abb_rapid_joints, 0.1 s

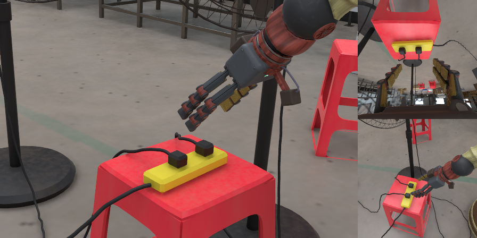R joints -14 2 91 44 -69 12 82, 742 119 629, 65 -4 -76, 5 100 -1, 93. Torso joints 10. Camera 211 810 962, 61 -70 -38, -74 -67 5
MoveAbsJ [-13.7,2.1,90.6,43.7,-69.4,12.0,81.6], vmax, fine, tool0;
g_MoveTo 92.8;
Set_torso [10.3];

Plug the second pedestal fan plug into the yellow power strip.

Stop;
